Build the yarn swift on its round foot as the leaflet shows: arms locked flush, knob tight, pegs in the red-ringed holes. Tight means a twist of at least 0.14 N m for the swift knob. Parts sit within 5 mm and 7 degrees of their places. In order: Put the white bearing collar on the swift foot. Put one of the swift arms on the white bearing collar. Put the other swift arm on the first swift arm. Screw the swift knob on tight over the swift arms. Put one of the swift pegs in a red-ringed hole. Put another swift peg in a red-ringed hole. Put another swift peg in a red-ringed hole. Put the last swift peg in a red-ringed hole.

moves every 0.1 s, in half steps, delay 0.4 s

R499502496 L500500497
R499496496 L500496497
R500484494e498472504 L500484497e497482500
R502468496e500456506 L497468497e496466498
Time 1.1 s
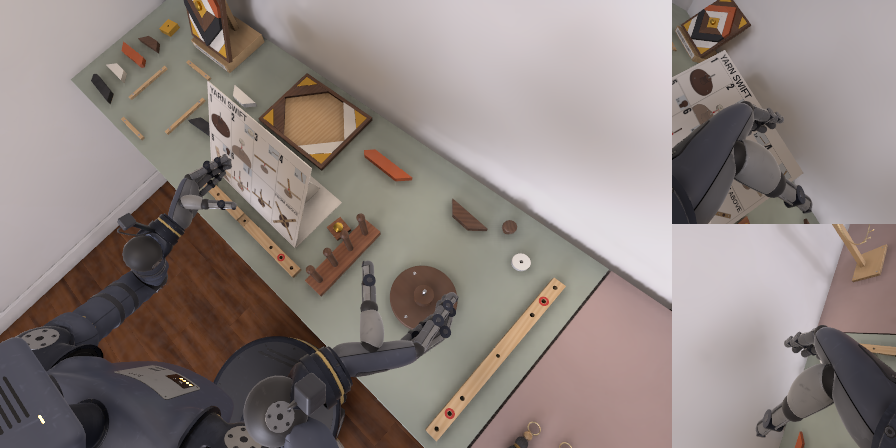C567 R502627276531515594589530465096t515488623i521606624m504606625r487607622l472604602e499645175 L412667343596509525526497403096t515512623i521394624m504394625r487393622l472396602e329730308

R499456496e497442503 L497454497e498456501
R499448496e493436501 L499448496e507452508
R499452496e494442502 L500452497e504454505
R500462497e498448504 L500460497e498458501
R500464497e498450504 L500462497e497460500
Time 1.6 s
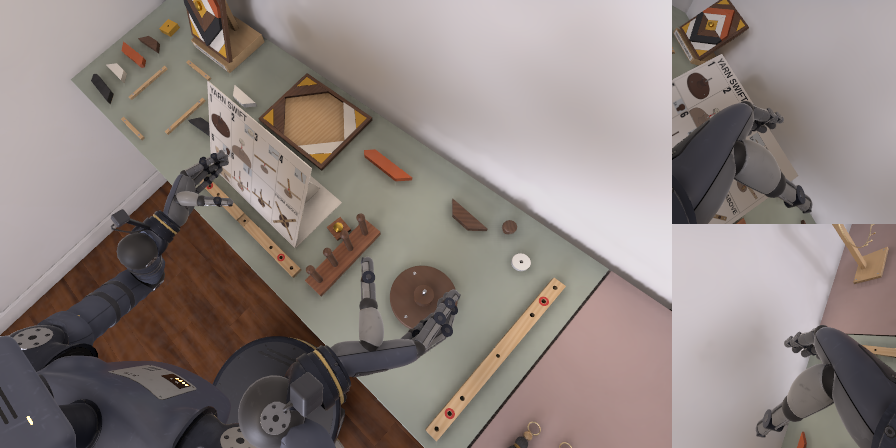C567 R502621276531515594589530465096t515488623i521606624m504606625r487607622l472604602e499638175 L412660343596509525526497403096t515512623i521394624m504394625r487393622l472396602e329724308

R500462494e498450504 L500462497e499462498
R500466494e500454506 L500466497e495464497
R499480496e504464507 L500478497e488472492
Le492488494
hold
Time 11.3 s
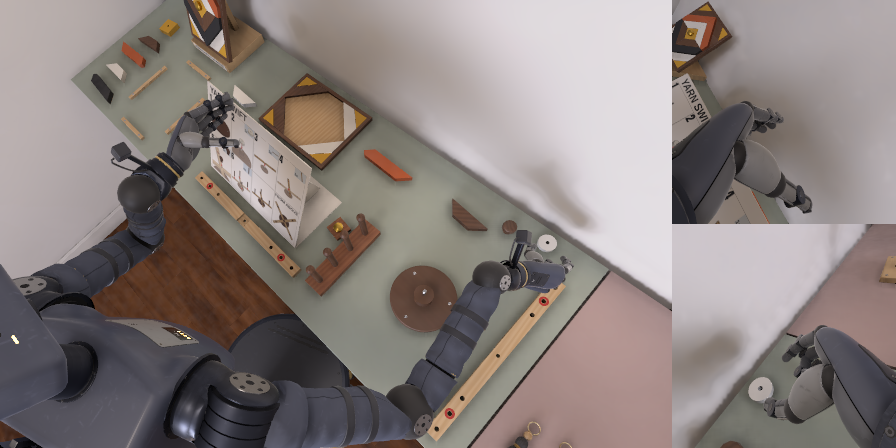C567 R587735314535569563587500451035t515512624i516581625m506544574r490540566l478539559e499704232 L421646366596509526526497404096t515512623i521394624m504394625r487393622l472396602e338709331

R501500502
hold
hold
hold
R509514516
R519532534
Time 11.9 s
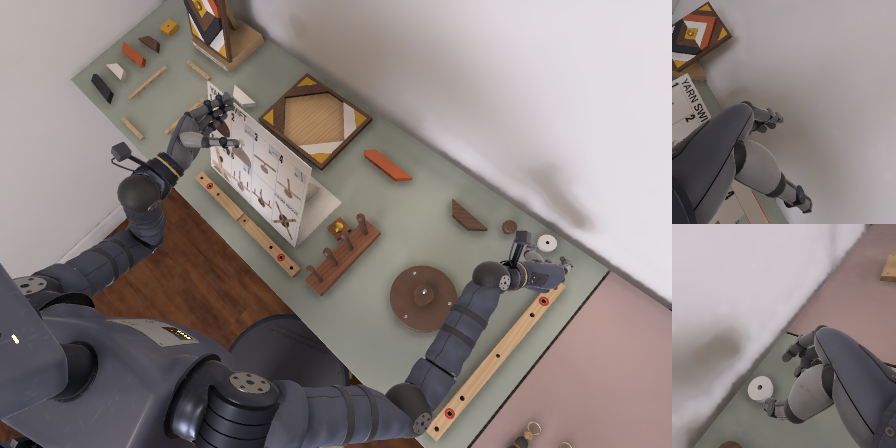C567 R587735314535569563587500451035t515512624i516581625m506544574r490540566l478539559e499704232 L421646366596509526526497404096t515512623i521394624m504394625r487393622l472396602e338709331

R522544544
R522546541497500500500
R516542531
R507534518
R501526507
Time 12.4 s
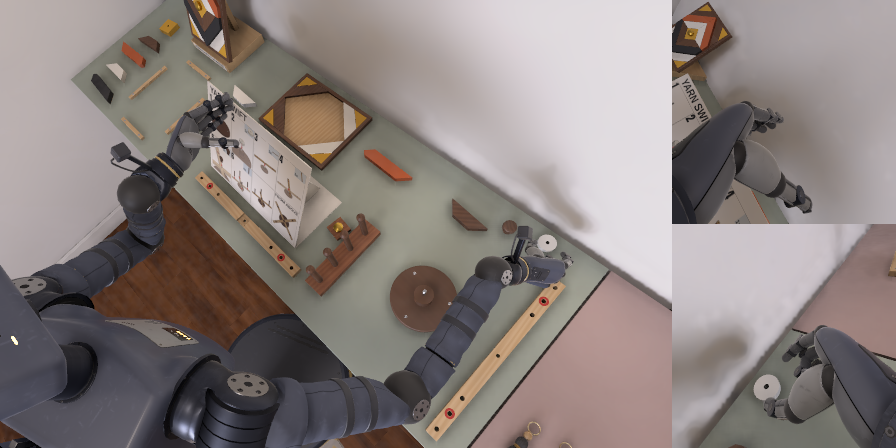C567 R591741320535569563587500451035t515512624i516581625m506544574r490540566l478539559e499704242 L421646366596509526526497404096t515512623i521394624m504394625r487393622l472396602e338709331

R501518502
R502510499
hold
hold
hold
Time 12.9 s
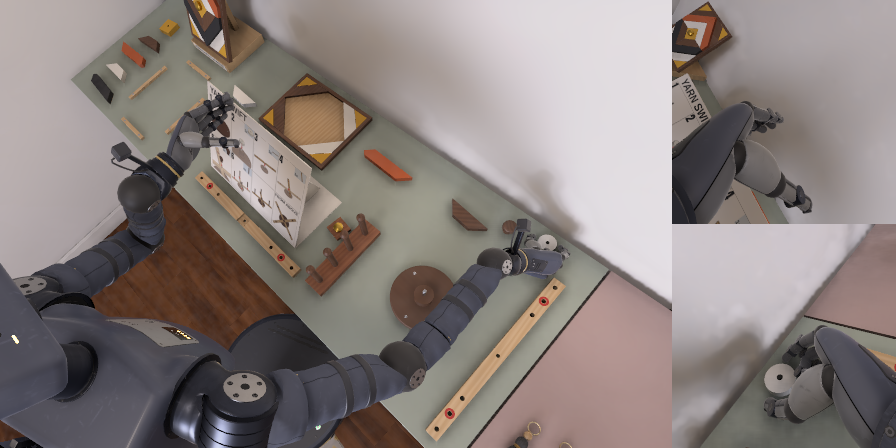C567 R593750325535570562587500451035t515512624i516581625m506544574r490540566l478539559e498702252 L421646366596509526526497404096t515512623i521394624m504394625r487393622l472396602e338709331

R500502500t499500500
R500506500
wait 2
R500504500500500500500i499500500
Rt497500500
hold
Rt498504500i499496500
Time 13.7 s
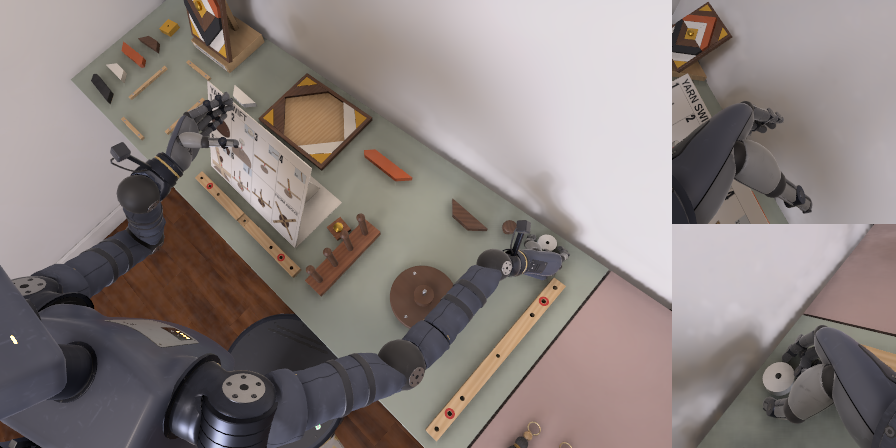C567 R593750325535570563587500451035t516512625i516581625m506544574r490540566l478539559e497702253 L421646366596509526526497404096t515512623i521394624m504394625r487393622l472396602e338709331

R500502500t499505500i500495500
R500500500
Rt499504500i500495500
Rt499504500i500495500
Rt499504500i500495500
Rt499504500i500494500
Rt499505500i500494500
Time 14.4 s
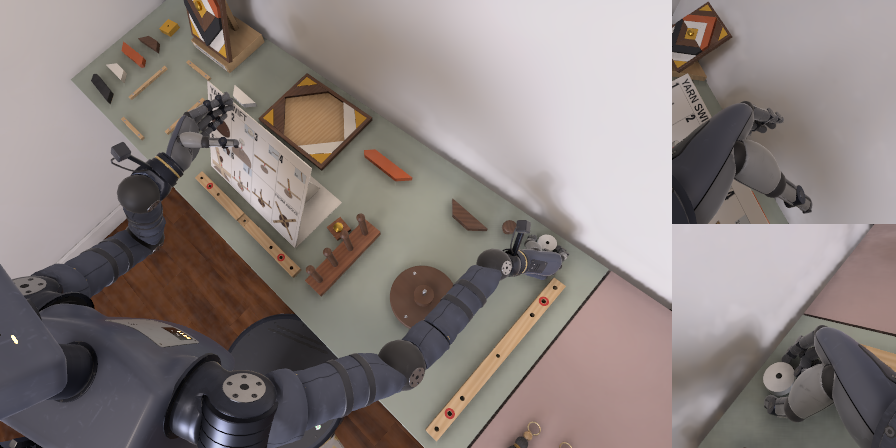C567 R593750325535570563587500451029t516516625i515577626m506544574r490540566l478539559e497702252 L421646366596509526526497404096t515512623i521394624m504394625r487393622l472396602e338709331

Rt499503499i500497499
Rt500508498i501493498m500500498r500500499l501501499
Rt500511498i501490498m500500497r500500497l501501497
Rt499507499i500494499m500500497
Rm500500497r500500497l500500498
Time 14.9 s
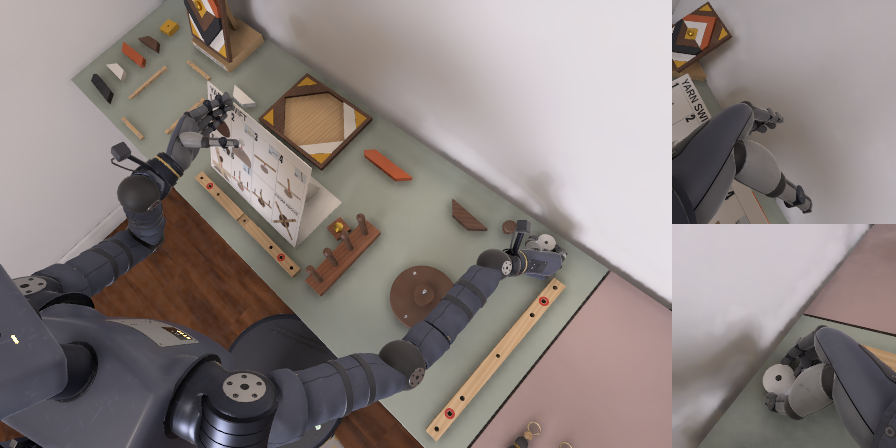C567 R593750325535570563587500451024t516519625i515572626m506544574r490540566l478539559e497702252 L421646366596509526526497404096t515512623i521394624m504394625r487393622l472396602e338709331

R500496500m500500497r500500497l500500498
R500480500t500506499m500500497l500500498
R500460500m500500497r500500497l500501498
R495448497e511496470
R484446490m500500497r500501498l500501498
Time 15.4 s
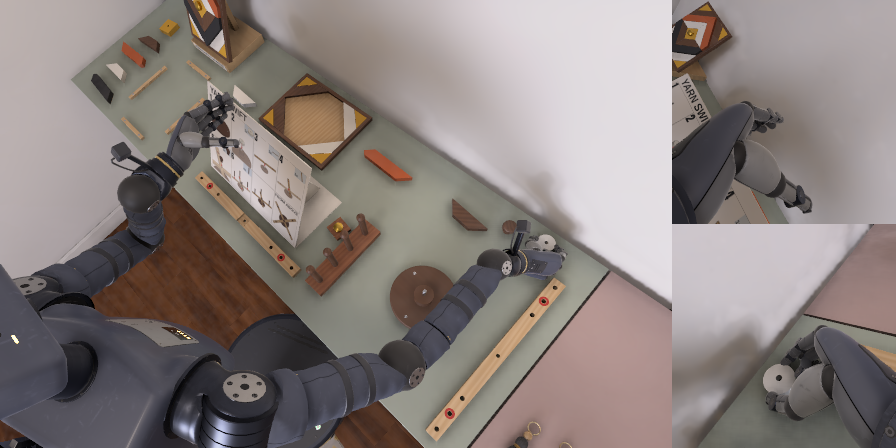C567 R593750325535570563587500451023t516520624i515571625m506544570r490540562l479540556e497702252 L421646366596509526526497404096t515512623i521394624m504394625r487393622l472396602e338709331

R459448477t501507499
R436450463t500509499i501492499m500501498r499501499
R424450455t501510498i502491498m500501498r499501498l500501499
R422450456t501512498i502489498l500501499e491506416
R435458464t501513497i502487497r500501498
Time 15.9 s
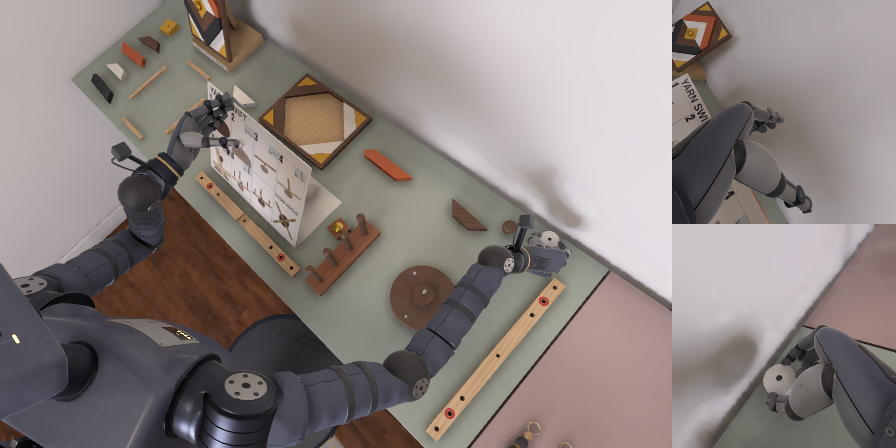C567 R591739323535570562587500451023t515519624i515571625m506544566r490541559l478541553e499703242 L421646366596509526526497404096t515512623i521394624m504394625r487393622l472396602e338709331

R454470474t501514497i502486497m500500499r500501499l500500499
R475484487i501486497
hold
Rt501511498i501489497
Rt500507499i501493499
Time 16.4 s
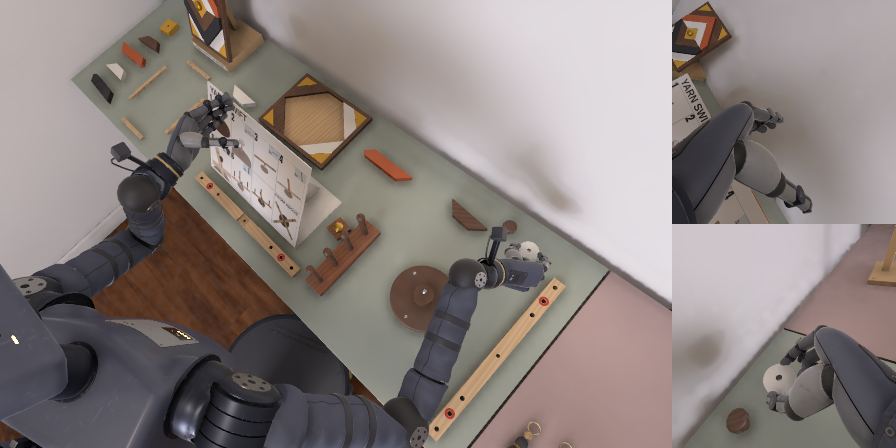C567 R572726312535570562587500451022t516520624i515571625m506545564r490542557l478542552e496705223 L421646366596509526526497404096t515512623i521394624m504394625r487393622l472396602e338709331

Rt500505499i501494499 B499500500
Rm500500501r500500501l501500501 B490500500
B475500500
Rm500500502 B461500499
B454500499
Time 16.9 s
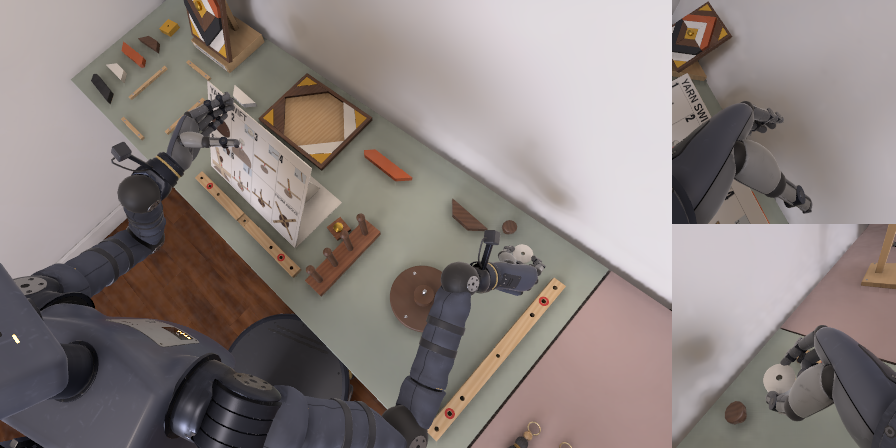C567 R570725311535570562587500451023t516520624i515572625m506545563r490543556l478542551e496705222 L421646366596509526526497404096t515512623i521394624m504394625r487393622l472396602e338709331

B455500499
B465500500
B480500499
hold
hold
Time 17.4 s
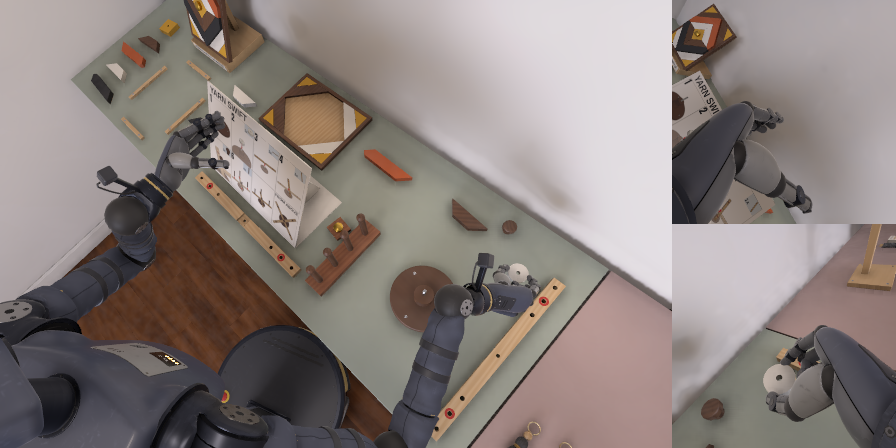C567 R564725295535570563587500451023t516520624i515572625m506545565r490543557l478542552e489705204 L414645349596509526526497404096t515512623i521394624m504394625r487393622l472396602e331709312

hold
hold
hold
hold
hold
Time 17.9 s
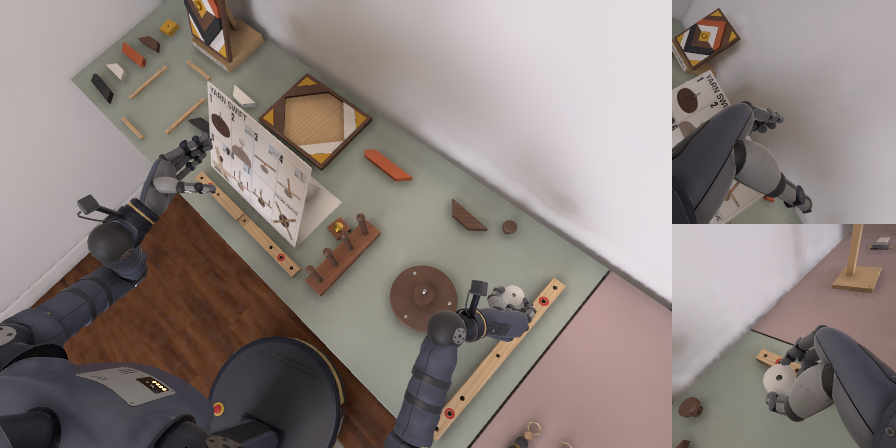C567 R561725288535570562587500451023t516520624i515572625m506545565r490543557l478542552e487705197 L412646343596509526526497403096t515512623i521394624m504394625r487393622l472396602e329709308

hold
R475498493500492500500
R446492483500482500500
R422486477500474500500
R408484473500470500500t501508499i501493499e488484434
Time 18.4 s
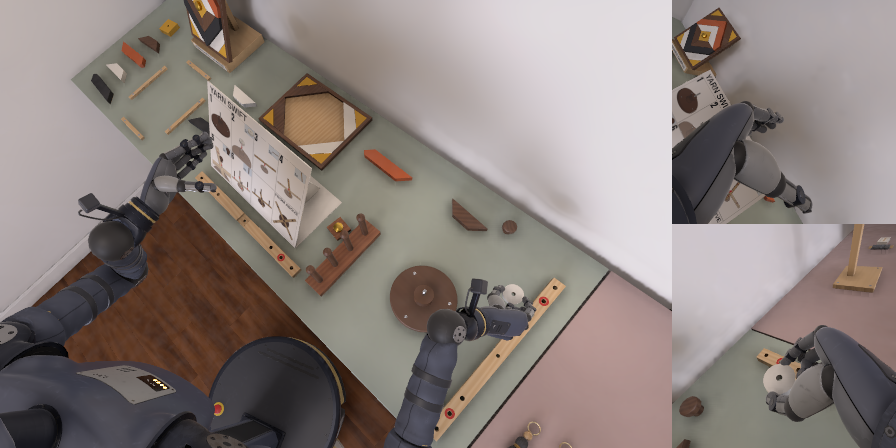C567 R561725289535570562587500451023t516520624i515572625m506545565r490543557l478542552e487705197 L412646343596509526526497403096t515512623i521394624m504394625r487393622l472396602e329709308

R401484474500466500500t501509499i501491498m500500499e487478430
R400486476501466502500t501511499i501490498m500500498r500500499e485478434
R401486477501466502500t500512498i501488497l500500499e482478439
R405486476501466502500t501514497i502487497e483476446
R421488479501472502500e487478458
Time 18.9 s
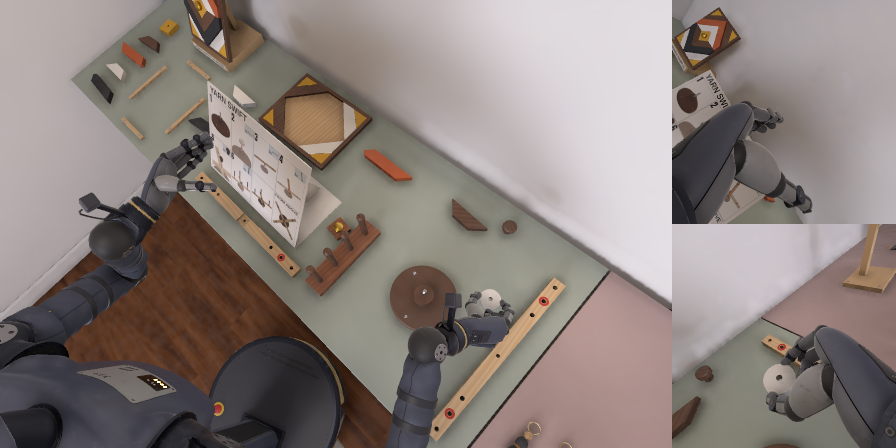C567 R543722284522570568595499470023t516520624i515572625m506545565r490543557l478542552e483702179 L412646343596509526526497403096t515512623i521394624m504394625r487393622l472396602e329709308

R439492484500478500500i502487497r500501499e495482473
R467496492500488500500e502490490
Rt500509499i500491499
Rt500505499i500495499
Rm500500501r500499501l501500501
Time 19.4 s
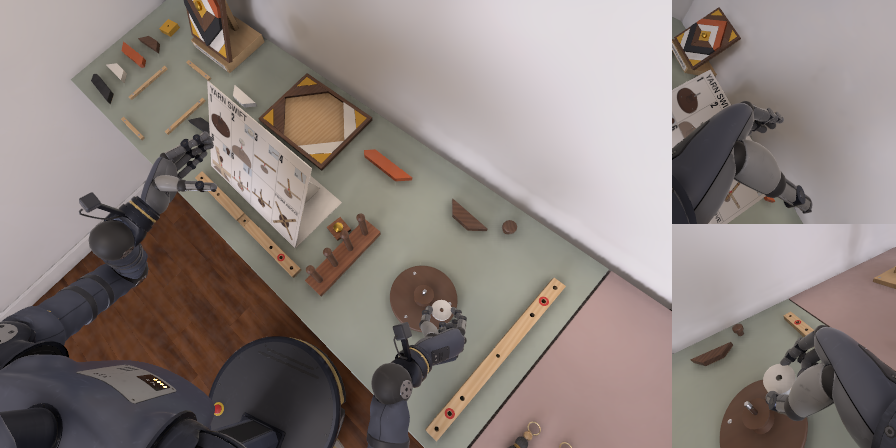C567 R518718279502570572600500498022t516520624i516571625m506545563r490543556l478542551e477696163 L412646343596509526526497403096t515512623i521394624m504394625r487393622l472396602e329709308

Ri501494499
hold
R499504496
R499504493
hold
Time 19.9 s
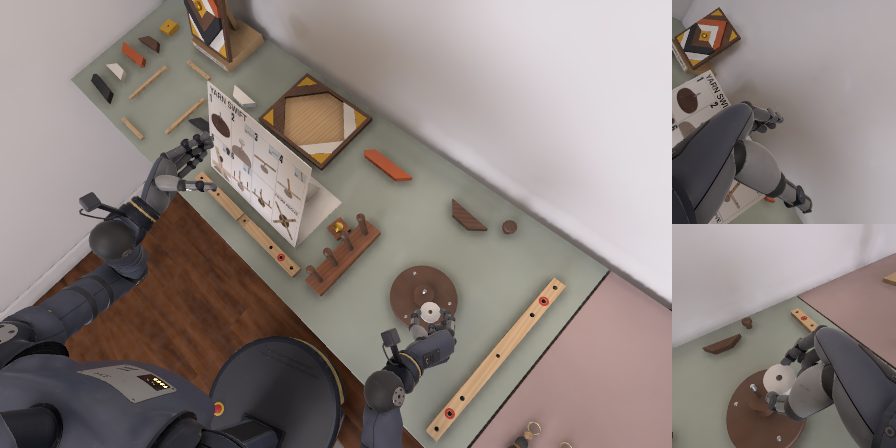C567 R515717279499570572600500501023t516519624i515571625m506545564r490543556l478542551e476696163 L412646343596509526526497404096t515512623i521394624m504394625r487393622l472396602e329709308

hold
hold
R497504518
R494508539502500499500
R493510551
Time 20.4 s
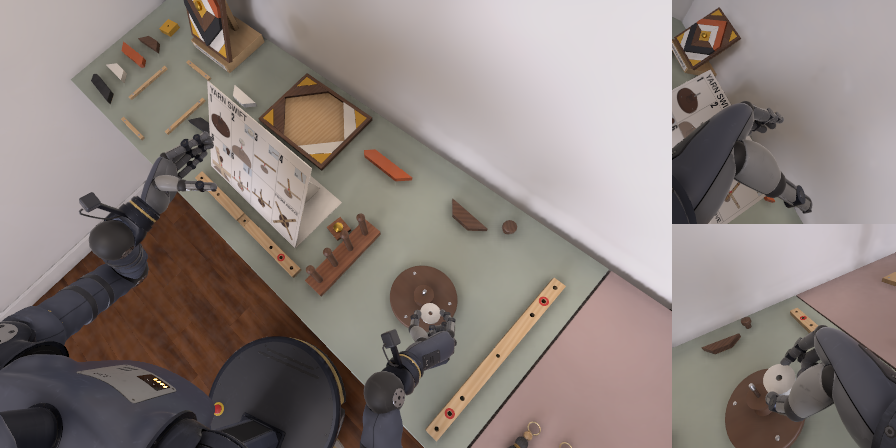C567 R515718278499570572600500501023t516520624i515572625m506545564r490542557l479542552e476696162 L412646343596509526526497404096t515512623i521394624m504394625r487393622l472396602e329709308

R495512552e529522565
R496518541e522518553
R497524524 L499500496
R497518508m500499501r500500501l500499501
hold
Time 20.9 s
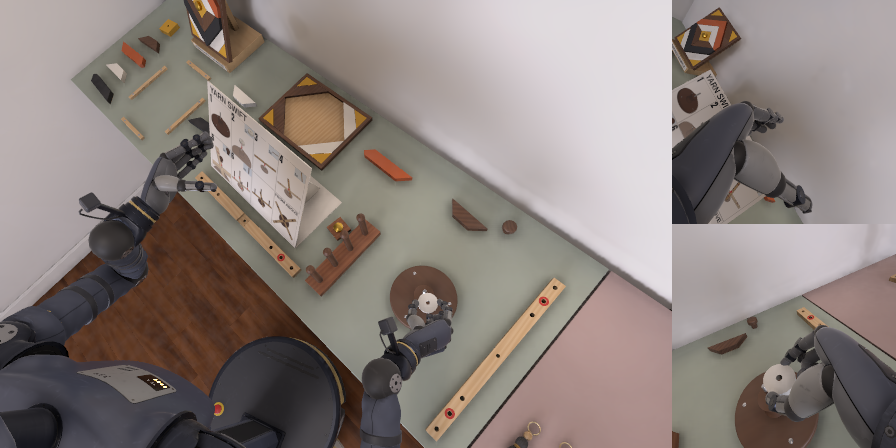C567 R514719287500569572600500501023t516519624i515571625m506545564r490542557l479542552e480700172 L412646343596509526526496404096t515512623i521394624m504394625r487393622l472396602e329709308

hold
hold
R499506496500500497500
R499510496
R499514496
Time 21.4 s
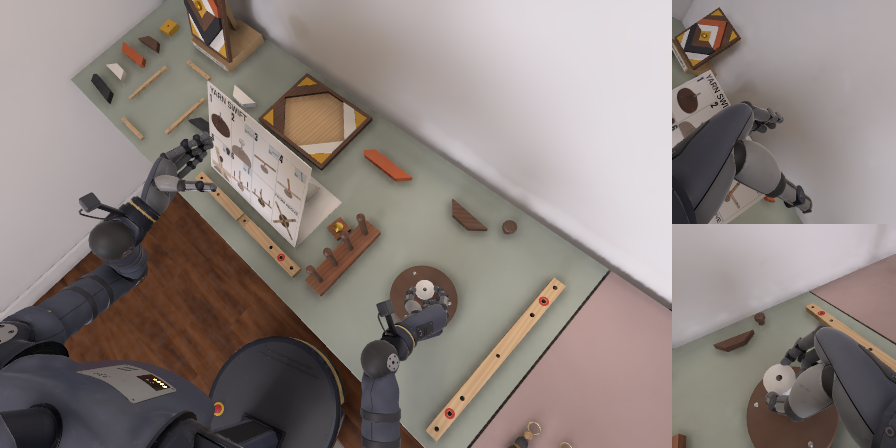C567 R514723292500569572600499501023t516519624i515571625m506544565r490542558l478541553e480702176 L412646343596509526526497404096t515512623i521394624m504394625r487393622l472396602e329709308

R500514497
R500510497
R500504497
hold
hold
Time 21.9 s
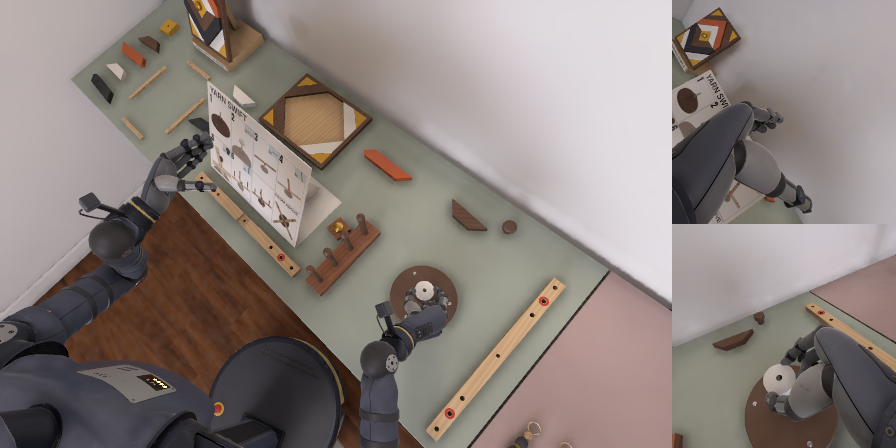C567 R514725292500570572600498501023t516519624i515571625m506544565r490542558l478541553e479703175 L412646343596509526526496404096t515512623i521394624m504394625r487393622l472396602e329709308

R500514497
R500528497
R500532497
R499532496
R497530497e499508511
R500526497e500508513
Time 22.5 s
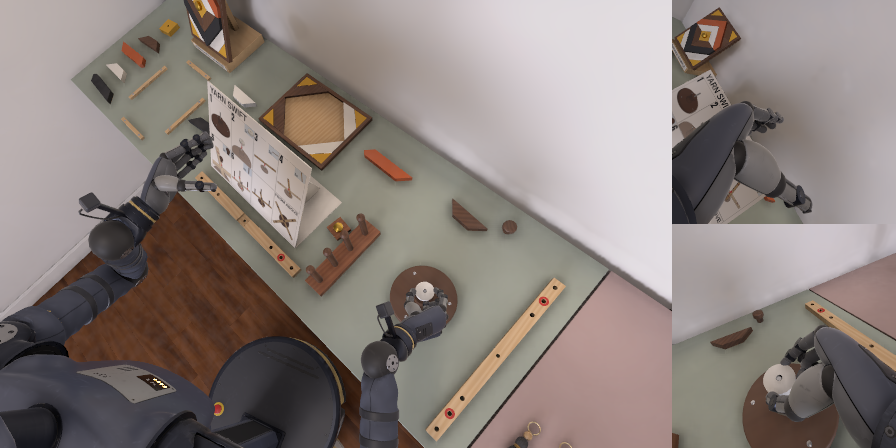C567 R514728292500569572600498501023t516520624i515571625m506544565r490542558l478541553e477705176 L412646343596509526526497404096t515512623i521394624m504394625r487393622l472396602e329709308

R500516497
hold
hold
hold
Rt500505500i501496500m500500501
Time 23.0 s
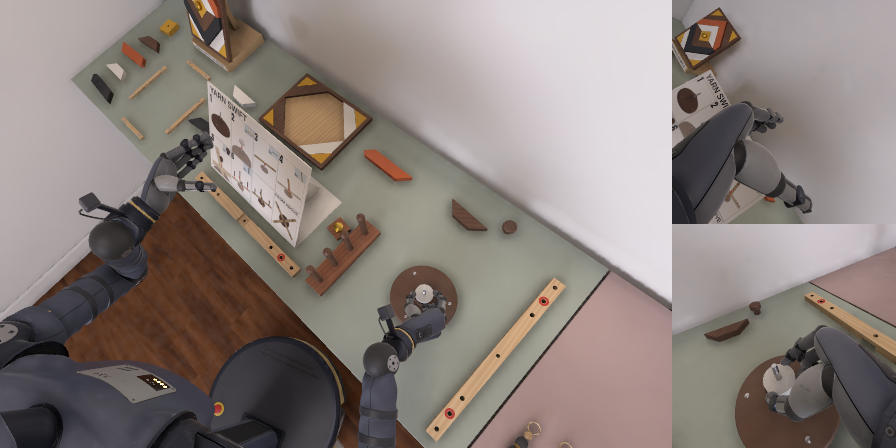C567 R514735292500569572600498501023t516520624i515571625m506544565r490542558l478541553e475707176 L412646343596509526526497404096t515512623i521394624m504394625r487393622l472396602e329709308

Rt499497502i501506502m500498512r500499502l501500501
Rt499485502i502519502m499507537r500496527l503494510
Rt500478501i505529499m498541556r497519556l502501539
Rt500476498i505524498m498556547r497558559l496532554
Rt500482497i502515497m499549524r496567535l487566537
Rt500489497i502507498m499532507r500547508l491562511
Ri501503499m500516499l500533495
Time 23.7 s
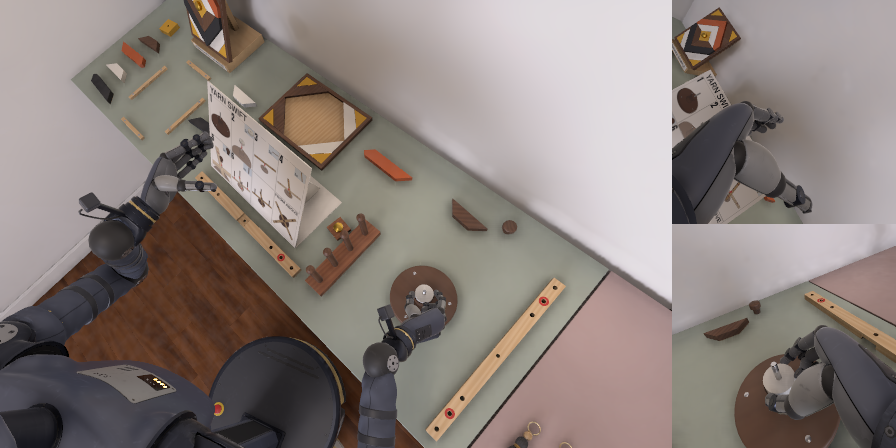C567 R514735292500569572600498501038t515511626i516584628m505543591r491536573l481537559e475707175 L412646343596509526526497404096t515512623i521394624m504394625r487393622l472396602e329709308

Rm500509499r501506499l502509496
Rl501503498
R499498496t500508502i500497501m500497500r500498500l501502499
R500482494t500517502i500488501m500488500r500489500l500494503
R499460490t500516501m500488500r500489500
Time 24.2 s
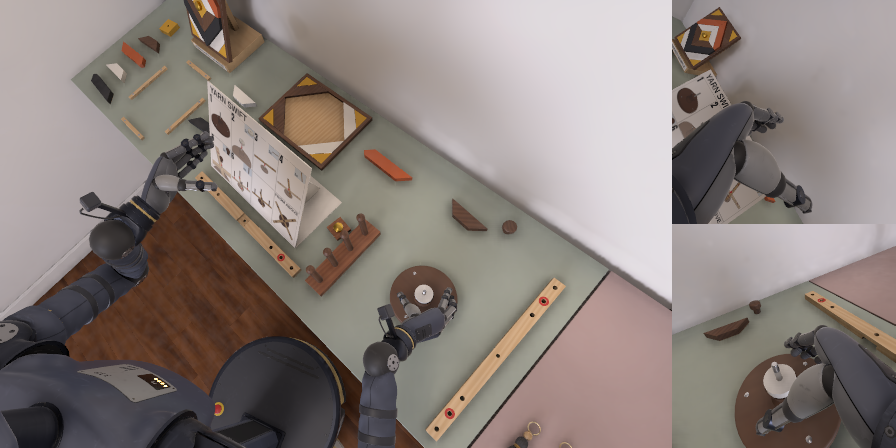C567 R514735292500570572600498501096t515488623i521604625m504604626r487605622l471600604e475707176 L412646343596509526526496404096t515512623i521394624m504394625r487393622l472396602e329709308

R497442487t500511500i500490500m500488500r500489500l500493503
R491434487499498498500t500509499i500492499m500488500r500489500l500493503e534470502
R477426498496494498500t500511500i500490500m500488500r500489500l500490503e543468513
R461422513495492497500t500506500i500490500m500488500r500489500l501489502e547474533
R444424524492488497500t500504500i500496500m500495500r500495500l501493501
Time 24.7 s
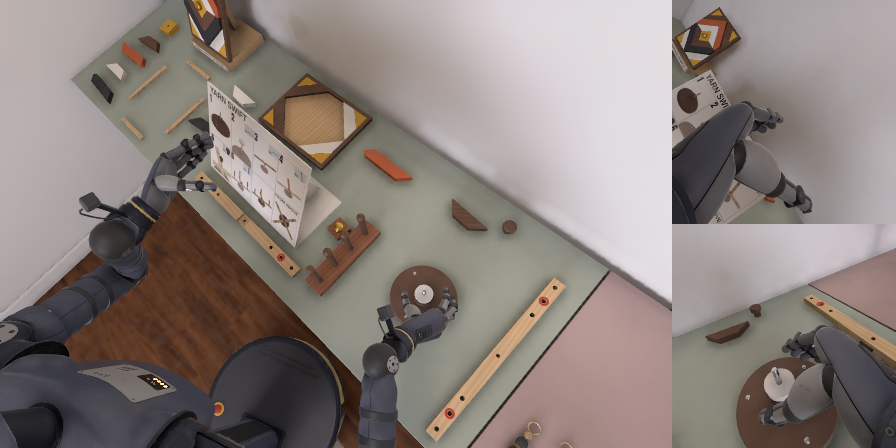C567 R514729291501570572600498501074t515504625i521593626m504595625r488596622l472597606e477704174 L412646343596509526526496404096t515512623i521394624m504394625r487393622l472396602e329709308

R431432530492486497500t500502500i500496500m500496500r500495500l500496500
R422442535490484495500t500503500i500496500m500498500r500496500l500496500
R418452539489482496500t500501500i500498500e537502598
R413460540488480495500t500501500i500498500l500499500
R412466542488480495500l500499500
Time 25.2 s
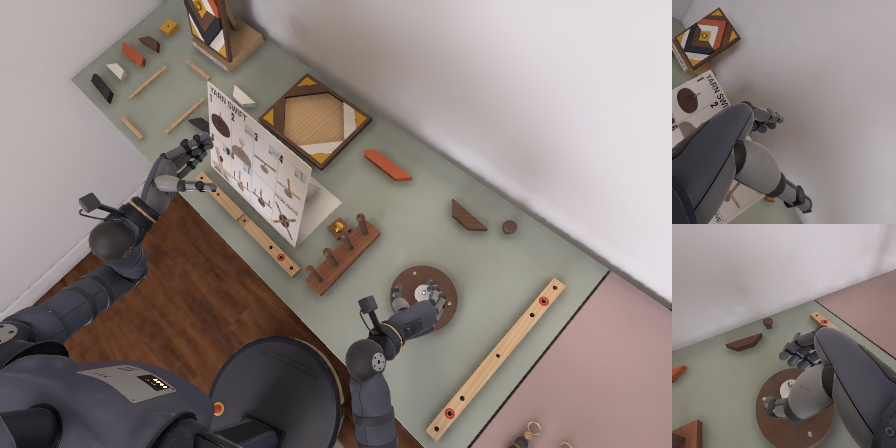C567 R504709294497573568600496509051t515514624i521581626m504580625r488582622l473584609e488697181 L412646343596509526526496404096t515512623i521394624m504394625r487393622l472396602e329709308

R409472544488480495500
R407478546488480495500
R405486546488480495500
R405492546488480495500e467510618
R406500547489480494500e462504606
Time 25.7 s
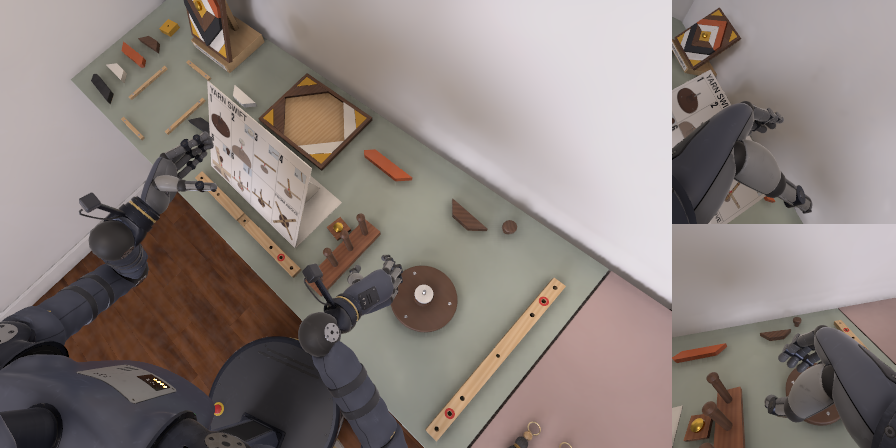C567 R480697305490580559596493525046t515516625i521578626m504578625r488578622l473580609e492701209 L412646343596509526526496404096t515512623i521394624m504394625r487393622l472396602e329709308

R407508546488480495500e455502597
R406516544488482495500e451502587
R406520544489482496500e449502579
R408526543489480496500e447502567
R410534543488480495500e446500557
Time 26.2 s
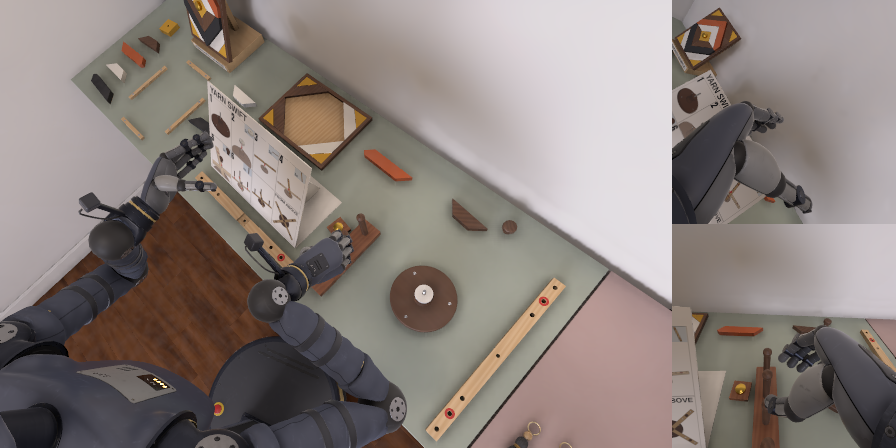C567 R454695318486587546590491544046t515516625i521577626m504578625r488578622l473579609e483704239 L412646343596509526526496404096t515512623i521394624m504394625r487393622l472396602e329709308

R413540540488482495500e447500549
R415544539490484495500e447500543
R416550538490484495500e448502537
R419554538489482496500e448502532
R424560537490484498500e450502528
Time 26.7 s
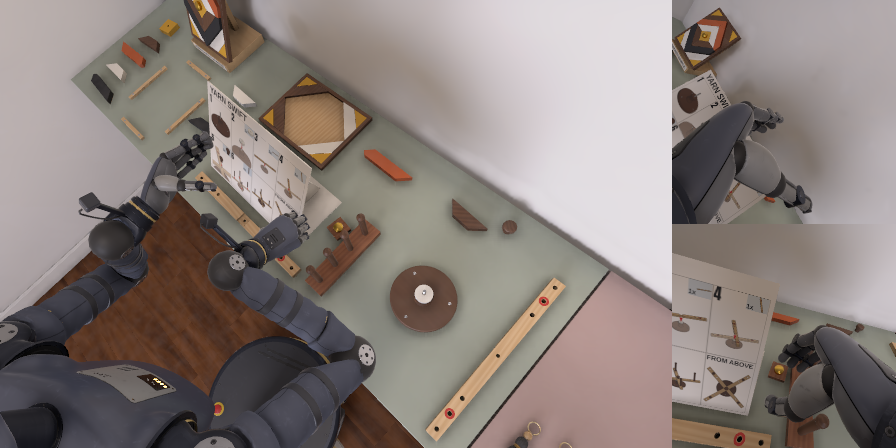C567 R429703330483593532580494560046t515516625i521577626m504578625r488578622l473579609e468704257 L412646343596509526526496404096t515512623i521394624m504394625r487393622l472396602e329709308

R428566536492486497500
R434574531493486495500
R441578527493488498500
R455572521494490500500
R469556513497494500500
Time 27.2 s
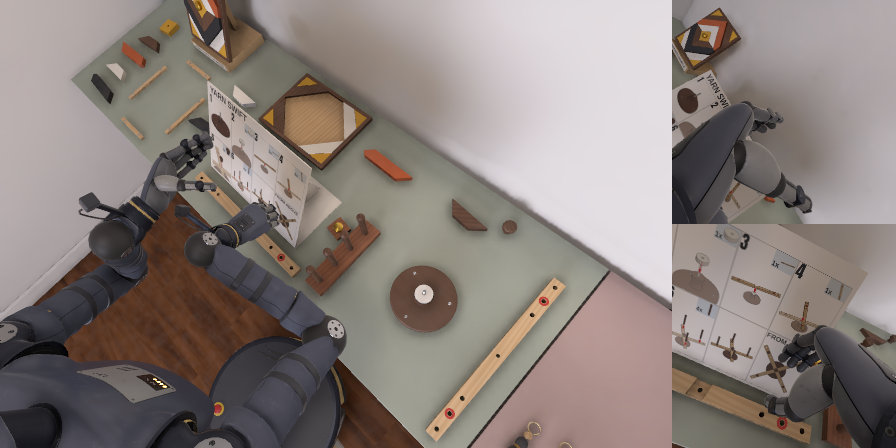C567 R407718340484597520570497571046t515516625i521577626m504578625r488578622l473579609e453705266 L412646343596509526526496404096t515512623i521394624m504394625r487393622l472396602e329709308

R484532506500496500500
hold
R502502496
hold
hold
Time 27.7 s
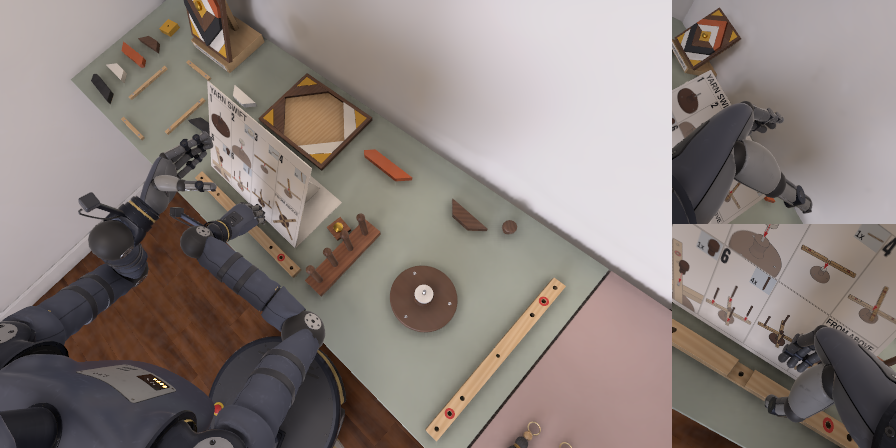C567 R394735347485598513563500578046t515516625i521577626m504578625r488578622l473579609e444707267 L412646343596509526526496404096t515512623i521394624m504394625r487393622l472396602e329709308

hold
R503522500t500502500i500498500m500499500r500498500l500498500e503496503
R504542502500502500500t500507499i500496499m500498499
R506548500t500503500i500498500m500499500l500499500
R503546500t500507499i500496499m500497499
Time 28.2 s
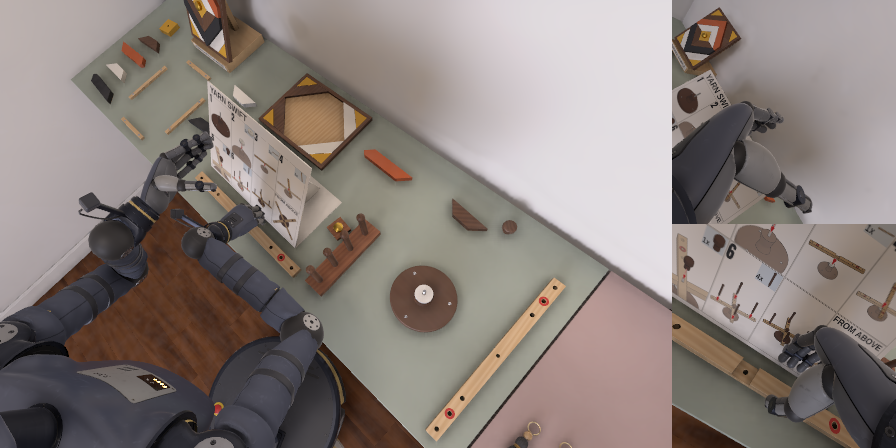C567 R394736347484598513563499578046t515516625i521577626m504578625r488578622l473579609e445707266 L412646343596509526526496404096t515512623i521394624m504394625r487393622l472396602e329709308

R502540499t500498500i500501500m500499500
R500530497
R500518497
hold
hold
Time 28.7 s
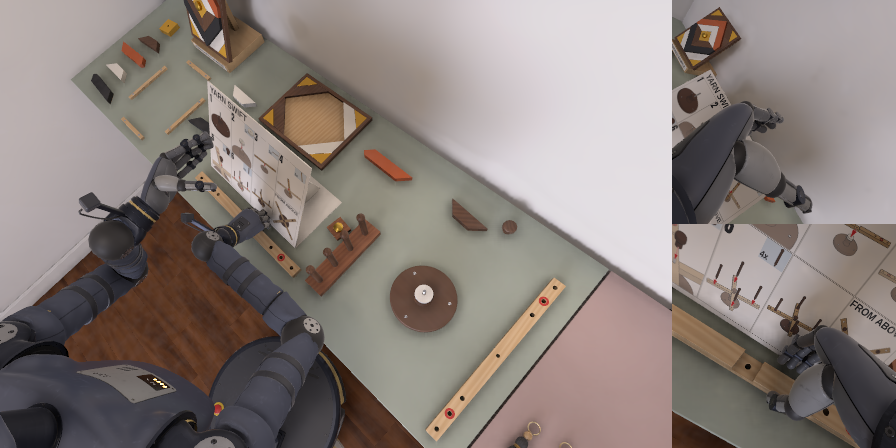C567 R395747348484598513563500578037t515522624i521573625m504575625r488576622l473578609e444710264 L412646343596509526526496404096t515512623i521394624m504394625r487393622l472396602e329709308

hold
Rt500504500i500496500m500496500r500494500l500496500
hold
Rt500504500i500496500m500496500r500494500l500496500
Rt500503500i500496500m500496500r500494500l500496500
Rt500503500i500496500m500496500r500494500l500496500
Rt500503500i500496500m500496500r500494499l500496500
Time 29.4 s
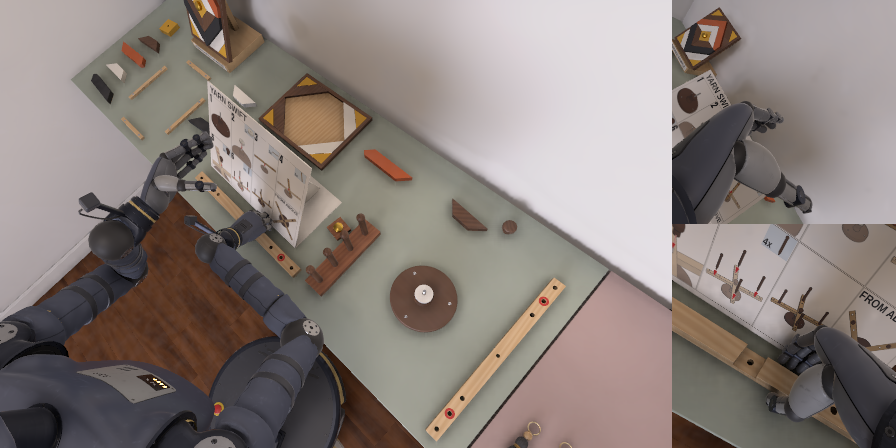C567 R395749347484598513563499577038t515520624i521573625m504573625r488573622l472576609e444710263 L412646343596509526526496404096t515512623i521394624m504394625r487393622l472396602e329709308

Rt500499500i500501500m500496500r500494499l500495500
Ri500501500m500496500r500499500l500495500
Rt500502500i500499500m500501500l500496500
Rt501520495i500490498m500498499r500498499
Rt503536487i499481494m500493497r500495498
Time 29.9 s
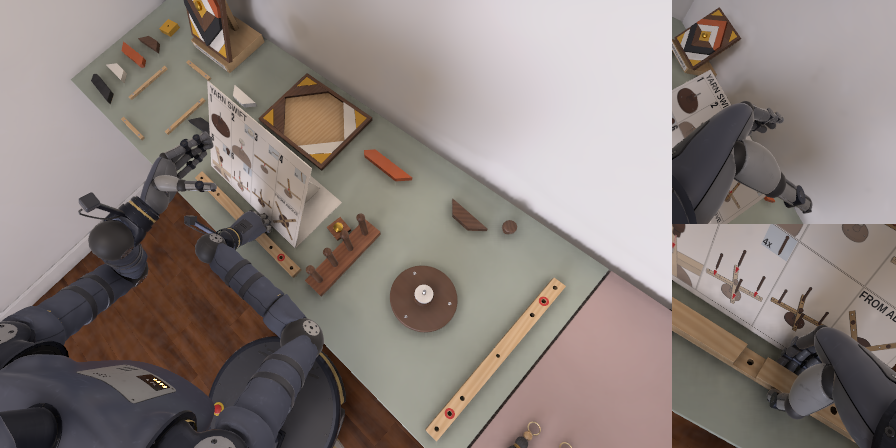C567 R395749347484598513563499577030t515523624i521569625m504567625r488565622l472570609e444710263 L412646343596509526526496404096t515512623i521394624m504394625r487393622l472396602e329709308

Rt505544479i499476491m500488495r500493498
Rt505542481
Ri500475491m501487495r501492497l500498500
Rt504541481
hold
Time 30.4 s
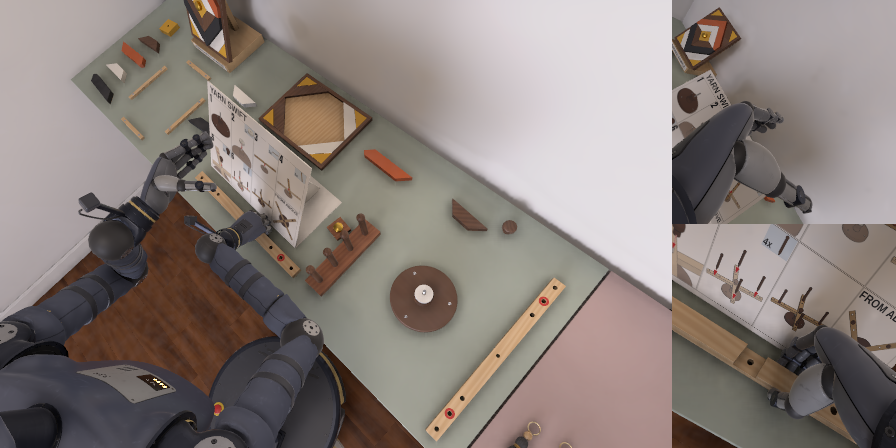C567 R395749347484598513563499578026t516526624i521567625m504566625r487564622l472565609e444710263 L412646343596509526526496404096t515512623i521394624m504394625r487393622l472396602e329709308

Rt503542480r501493498
R500488497 L500492497
R500466497 L500476497
R500446500 L500460494e512464535
R499434498 L500446494e506444553
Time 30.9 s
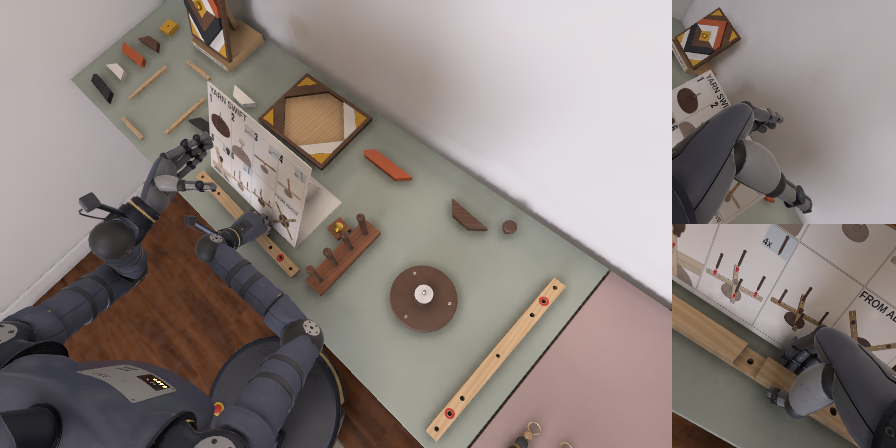C567 R395749347484598513563499578025t516526624i522567625m504566625r488564621l472563609e444710263 L412646343596509526526496404096t515512623i521394624m504394625r487393622l472396602e329709308

R499420498e506472529 L500444497e509444547
R500408497e505464533 L500452497
R502396499e510450542 L499470496
R500392497498500501500e516438549 L500488494
R516402491498496501500e539432543
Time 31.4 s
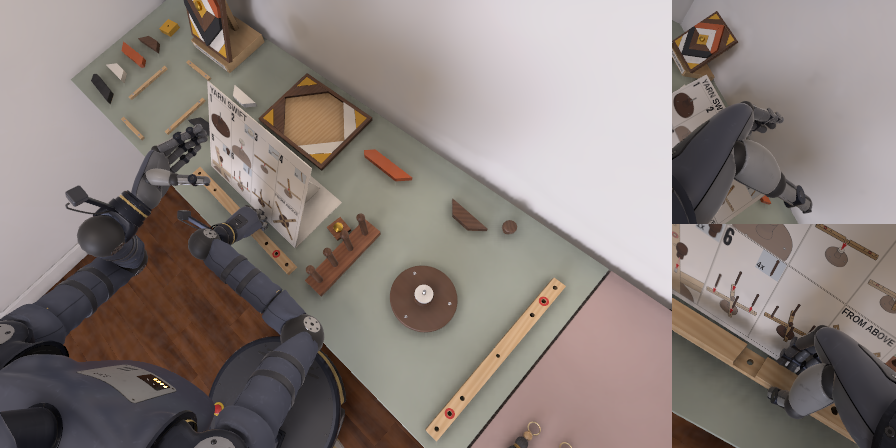C567 R395737347484598513563500577025t516526624i522567625m504566625r488564622l472563609e445706267 L412636343596509526526497404096t515512623i521394624m504394625r487393622l472396602e332699317

R545422482500492500500e569440519
R576450472500488500500e589466487
R598478463500484503500e600492456
R606496461500482503500e603504435
R606502461500480500500e598502426
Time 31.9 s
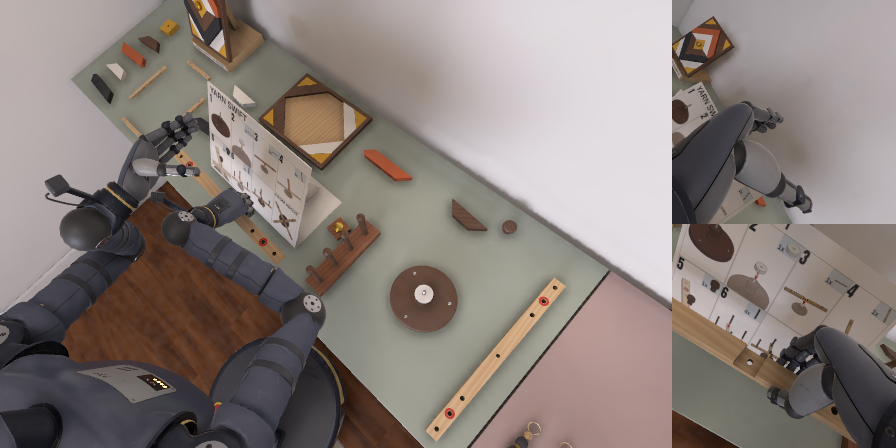C567 R397710347484598513562500579025t517526624i522567625m504566625r488564622l472563609e454691277 L412631343596509526526496403096t515512623i521394624m504394625r487393622l472396602e334695319

R604500461500482500500e592496420
R602500459501482502500e587490414
R604500461501482502500
R605500459500482500500
R605500459500482500500
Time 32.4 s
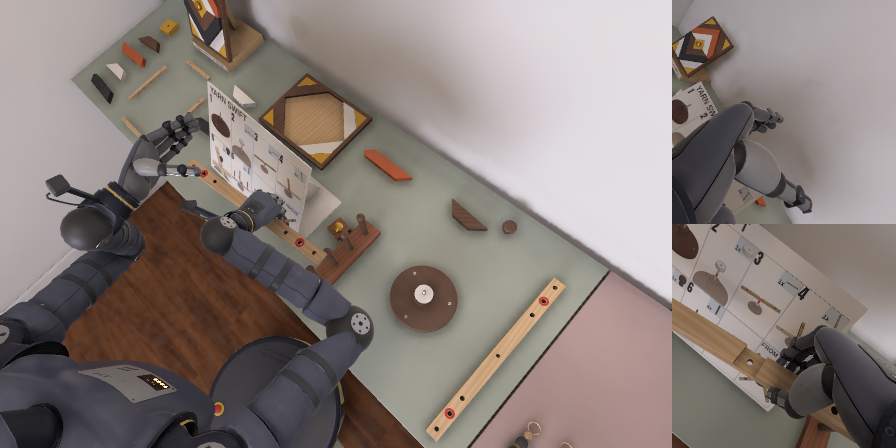C567 R424706337482598510548500588025t516526624i522567625m504566625r488564622l472563609e480690260 L412631343596509525526496403096t515512623i521394624m504394625r487393622l472396602e334695319

R604500461501482502500
R604500461500482503500
R604500461500482503500
R604500461501482502500
R604500461500482500500
